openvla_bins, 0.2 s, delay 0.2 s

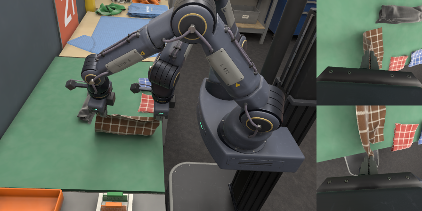R 3 38 893, -7 57 82, 2 -82 57, 2. L -193 26 883, -7 57 82, 16 -80 57, 2. Base. Camera 1443, 7 -79 -61

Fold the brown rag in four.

127 147 124 132 128 128 0 127 147 124 133 127 129 3 128 128 128
